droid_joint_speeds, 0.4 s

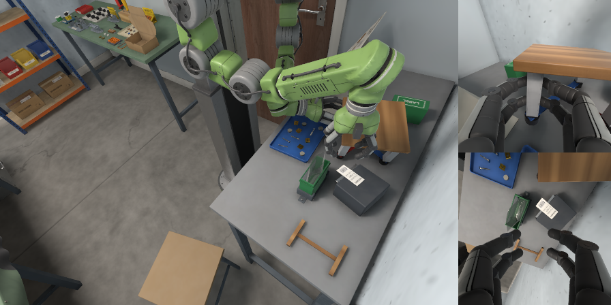R joints -6 -11 74 56 105 165 84, 500 -152 261, 0 0 -100, 89 46 0, 43, tips 18 -29 146, 18 29 146, -18 29 146, -18 -29 146. L joints -63 -25 20 78 66 114 -27, 392 123 112, 82 54 -20, 53 -84 -12, 14, tips 18 15 145, 18 -15 146, -18 -17 145, -18 14 143. Torso joints 823. Base. Camera 601 -597 817, -51 36 -78, 74 65 -18

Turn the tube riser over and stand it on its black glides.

[0.00, 0.00, 0.00, 0.00, 0.00, 0.00, 0.00, 0.66, 0.000, 0.000, 0.000, 0.000, 0.000, 0.000, 0.000, 0.000, 0.000, 0.000, 0.000, 0.000, 0.00, 0.01, -0.05, -0.01, 0.05, -0.07, 0.27, 1.00, 0.000, 0.000, 0.000, 0.000, 0.000, 0.000, 0.000, 0.000, 0.000, 0.000, 0.000, 0.000, 0.000, 0.000, 0.000, 0.000]
